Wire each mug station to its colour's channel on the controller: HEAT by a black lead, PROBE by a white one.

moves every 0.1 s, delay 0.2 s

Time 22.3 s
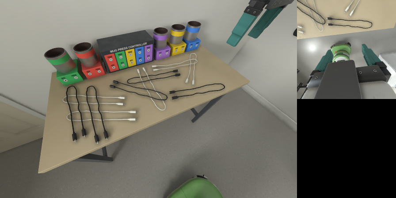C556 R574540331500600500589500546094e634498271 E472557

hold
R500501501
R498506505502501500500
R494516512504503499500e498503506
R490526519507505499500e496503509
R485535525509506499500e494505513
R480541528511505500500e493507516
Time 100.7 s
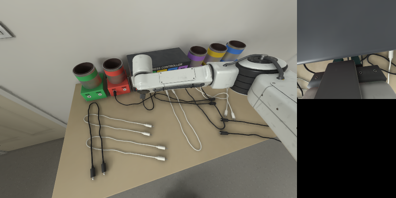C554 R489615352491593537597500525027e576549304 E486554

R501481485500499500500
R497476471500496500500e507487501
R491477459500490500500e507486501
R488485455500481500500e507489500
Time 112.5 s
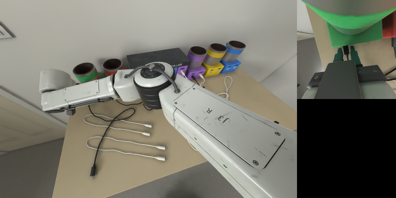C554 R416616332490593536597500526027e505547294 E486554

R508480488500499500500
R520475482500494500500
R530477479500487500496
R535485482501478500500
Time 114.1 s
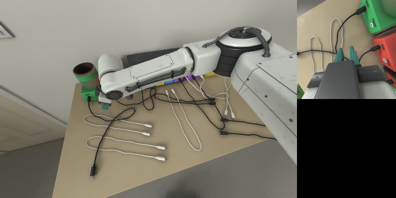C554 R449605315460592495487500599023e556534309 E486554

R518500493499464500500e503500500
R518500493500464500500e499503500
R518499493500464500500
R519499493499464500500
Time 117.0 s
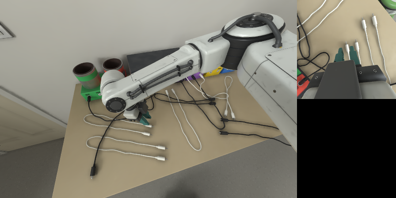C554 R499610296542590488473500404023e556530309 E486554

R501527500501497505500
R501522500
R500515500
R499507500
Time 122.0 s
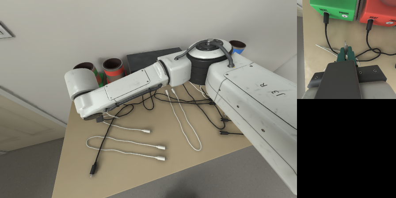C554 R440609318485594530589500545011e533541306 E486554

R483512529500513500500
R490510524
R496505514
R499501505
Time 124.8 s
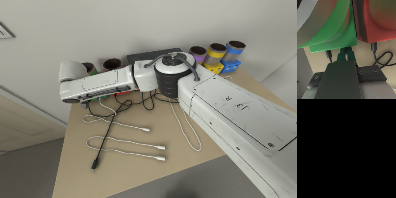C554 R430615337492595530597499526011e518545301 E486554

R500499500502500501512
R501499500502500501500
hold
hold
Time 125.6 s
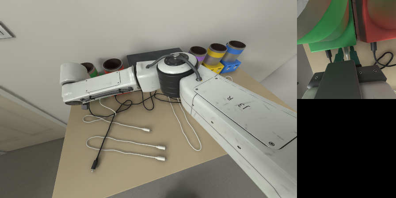C554 R431615336491594533597500526023e519545301 E486554

R512481490e516488508
R528476488500501500500e530483514
R545478488500503500500e546487516
R558486492500507500500e556494514
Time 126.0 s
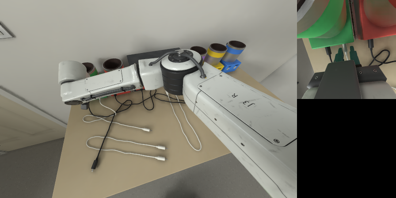C554 R434610334491594533597500525023e526541304 E486554

R564493496500512500500e557497510
R567500498500517500500e554501506
R567501499500521499500e552504502
R566501499500525499500e548505499
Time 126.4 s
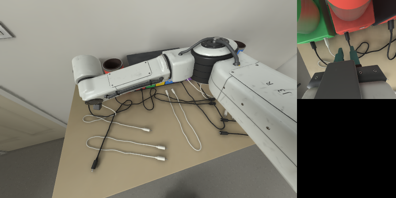C554 R458604331495594534599500513023e549539309 E486554

R564501499500527500500e544504497
R564501499500528500500e542503495
R564501500500528499500e544505492
R564501500500528499500e542505490
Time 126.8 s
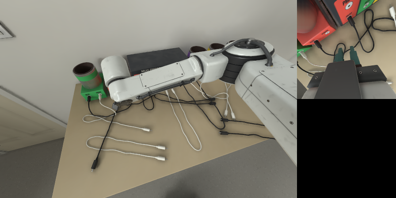C554 R485604330507594534598501478023e569541307 E486554

R563502499500528499500e542505488
R563502499500528499500e541504486
R562501499500528499500e543504483
R562500499501527499500e542490483
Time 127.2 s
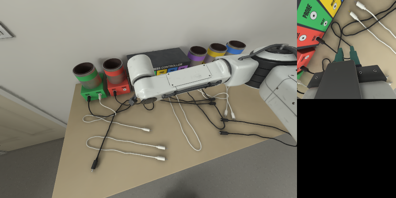C554 R511605329520594529581500442023e587543302 E486554

R562500499501527499500e539482483
R562500500500527499500e538489480
R562501499500527499500e538498476
R562501499500526499500e538500473
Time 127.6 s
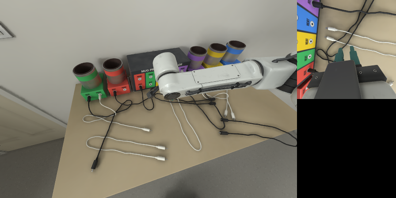C554 R540606329532593518548500413023e603539294 E486554

R563501499500525499500e535500472
R564500500500522499500e535499469
R565500499500518499500e534496467
R562502499500513500500e531495467
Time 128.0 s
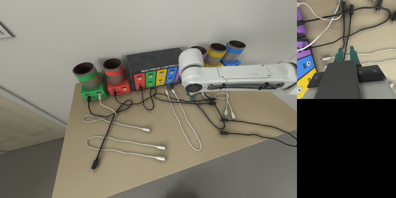C554 R563606328537593507518500402023e619539282 E486554

R556504499500508500500
R543506499500504499500
R529508500
R513506500
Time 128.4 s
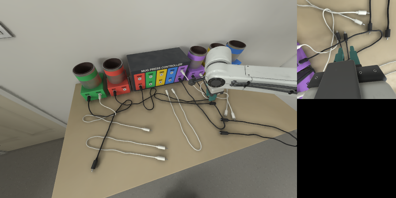C554 R588607328537593501501500400023e629538269 E486554

R505502500500500500500
R500500500
hold
hold
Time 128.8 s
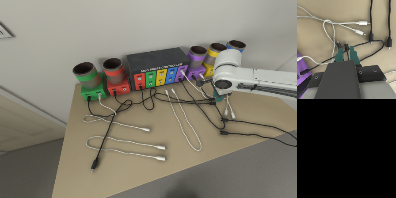C554 R594609328538593500501500400023e631539267 E486554

hold
hold
R499500500
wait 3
R501509500
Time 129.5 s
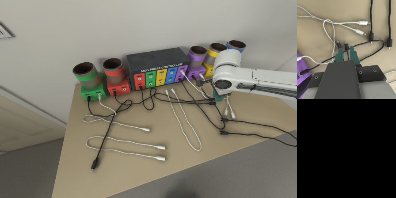C554 R593609328538593500501500400023e630539267 E486554

R501520500
R501526500500499500500e498512500
R500526500e497511501
R500521500
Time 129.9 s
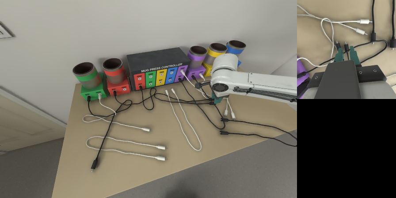C554 R593616328538593500501500400023e630543267 E486554

R500516499
R500512497499500500490
R500511497499500501490
R500510496499500501490
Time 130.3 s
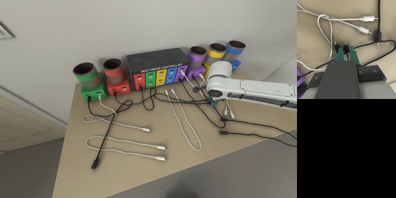C554 R594621329539592502501501400022e629546268 E486554

R500510496
hold
R500507497498500501490
R500506497498500501491
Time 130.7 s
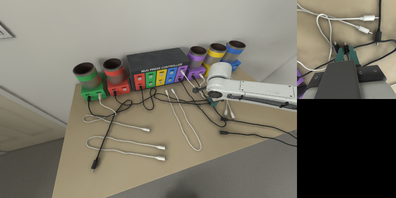C554 R593621328538592502501502400018e629546267 E486554

R500506496498500500491
R500506496498500500491
hold
hold
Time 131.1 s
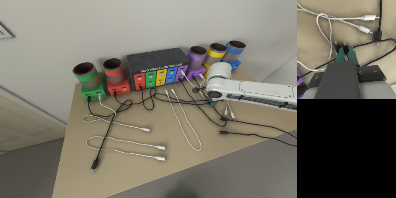C554 R593621329538592502502502400016e629546268 E486554

R501510495498500500494
R502507495498500500494
R503507495498500500495
hold
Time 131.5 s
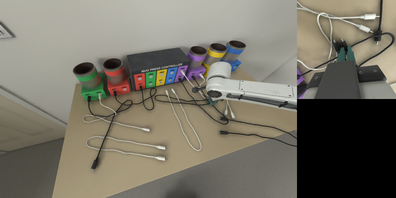C554 R593621329538593502502502400008e629546268 E486554

hold
hold
hold
R504508495498501500511
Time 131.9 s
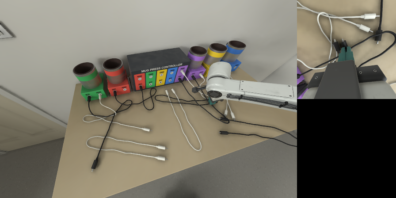C554 R593621329537593503502502400005e629546268 E486554

hold
hold
hold
R502501496
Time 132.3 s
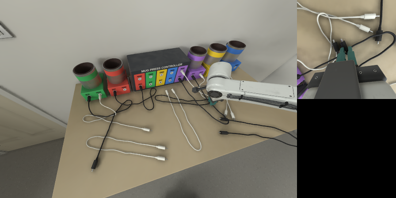C554 R593621329537593503502502400017e629546267 E486554

R502491496
R502477497e503485500
R502464498e503476502
R501467499499500499508
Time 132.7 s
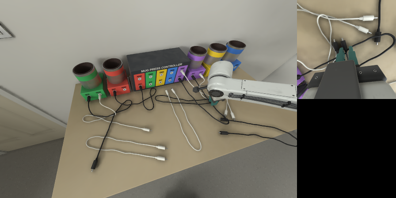C554 R593617328537593502502501400017e630544267 E486554

hold
R500497499
hold
hold
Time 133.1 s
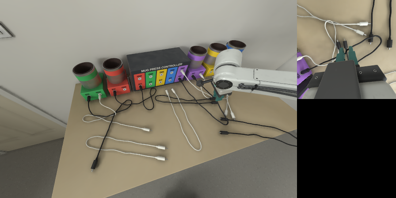C554 R593609328538593501502501400017e631538267 E486554

hold
hold
hold
hold
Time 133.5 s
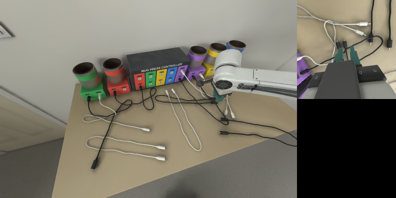C554 R593609328538592501502500400025e631538267 E486554

R508502501
R516505502500500500503
R523508503
R525510504
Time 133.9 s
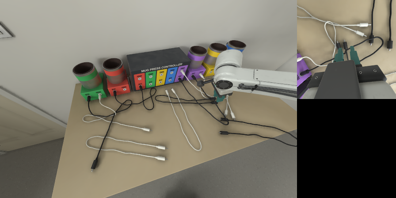C554 R597610328538592501502500400025e632539266 E486554

R524514504e505503491
R521518503500501500500
R513519502
R504519500
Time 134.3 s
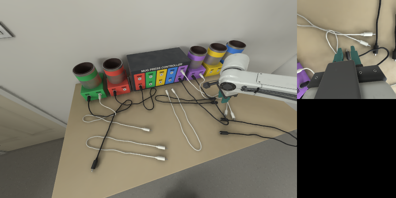C554 R606616330538593500501500400028e633541262 E486554

R499515500
R499511500
R496506500
R492502500
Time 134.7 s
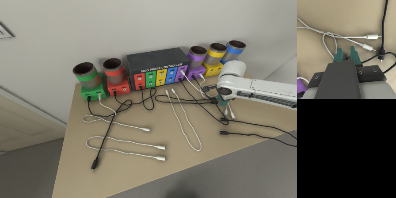C554 R607622330538593500501500400028e633545262 E486554

R488500499e497499505
R485499499
R484499500
R484500500
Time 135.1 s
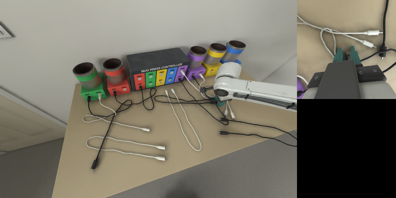C554 R603623330538592500501500400028e631546264 E486554

R487500500
R490500499
hold
hold
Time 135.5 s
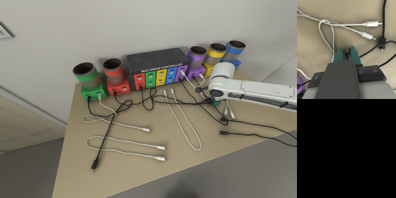C554 R597623330538592500501500400028e630547266 E486554

R499500500
hold
hold
hold
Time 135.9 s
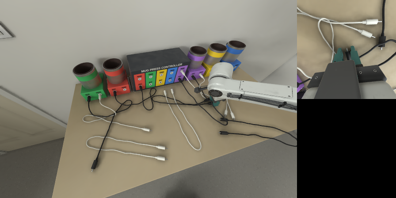C554 R597623330538592500501500400028e629547267 E486554

R496500500
R491500500
R488500500
R489500499e497499505
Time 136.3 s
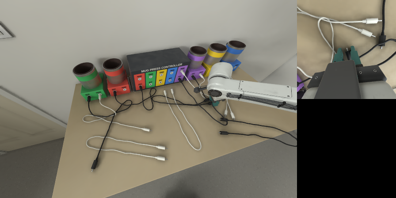C554 R595623330538592500501500400028e629548268 E486554

hold
hold
hold
R500500500500500500473
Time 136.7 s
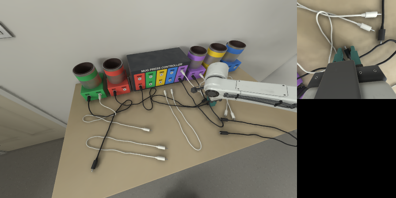C554 R592623329538593500501500400028e628547269 E486554

hold
hold
hold
hold
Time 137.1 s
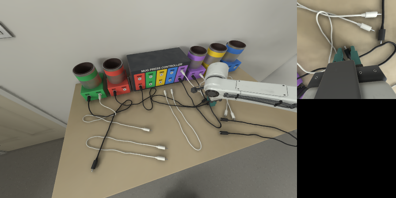C554 R592623329538593500501500400020e628547269 E486554

hold
hold
hold
R503499501
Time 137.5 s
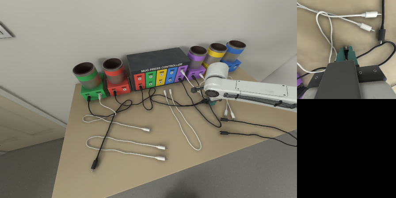C554 R592623329538593500501500400016e628547269 E486554

R507499501
R510499500
R511500500
R511500500
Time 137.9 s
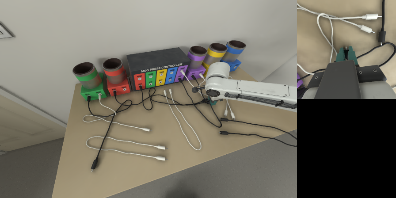C554 R595623330538593500501500400016e629547268 E486554

R509500500500500500510
R505500500500500500507
hold
hold
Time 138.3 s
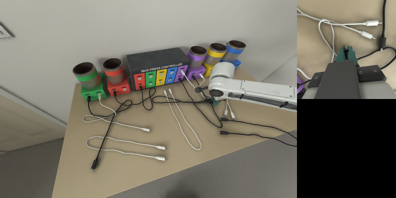C554 R598623330538593500501500400018e630547266 E486554

R499499500
R496499499
R493499499
R492500500
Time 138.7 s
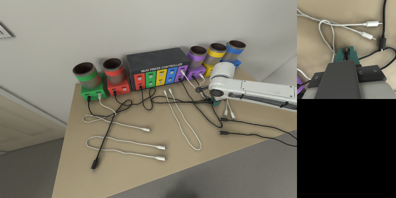C554 R598623330538593500501500400023e630547266 E486554

R493500500
R496500500
hold
hold
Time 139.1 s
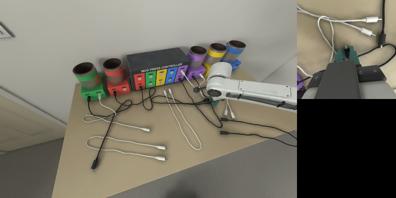C554 R595623330538593500501500400023e629547267 E486554

R500500500500500500477
hold
hold
hold
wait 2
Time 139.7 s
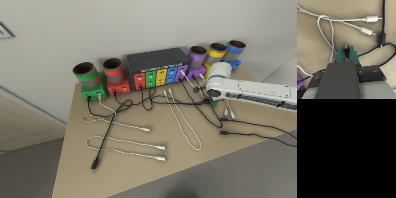C554 R595623330538593500501500400018e629547267 E486554

hold
hold
hold
hold
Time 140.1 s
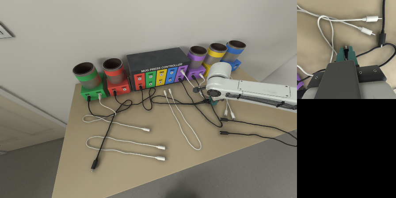C554 R595623330538593500501500400016e629547268 E486554

R499488500e502491500
R496475501500498500500e502484502
R487463503500494500500e501477505
R476459505500488500500e497476510
R467463507500479500500e494477513
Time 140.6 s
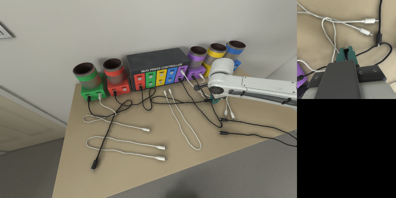C554 R593615330538593502505500400016e629542268 E486554

R462472508499472500500e491480515
R460481507499469500500e491486513
R459487507500468501500e490489513
R459493507500467501500e490493512
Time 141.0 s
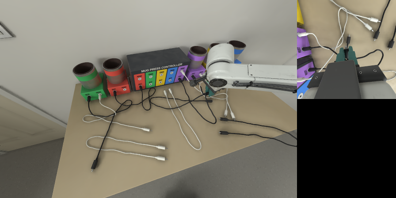C554 R578602333535592515540500408016e626534274 E486554

R459495507500466500500e489494513
R458497507500466500500e489495512
R457500505499467501500e488497513
R455501504499466502500e490498510
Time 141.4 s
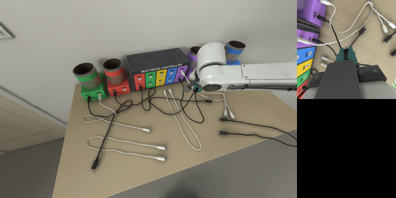C554 R562600337525592530577499437016e622531279 E486554

R455503505499466502500e488500512
R459505508499467501500e488501511
R460510510500467500500e485503513
R460516513500468500500e482507515
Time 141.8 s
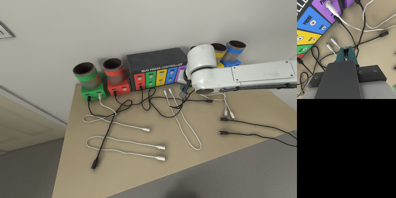C554 R544601340507593537598500480016e616530285 E486554

R459521518500471500500e478511517
R464524525500479501500e475514518
R471522532501487501500e471512519
R481518530500494500500
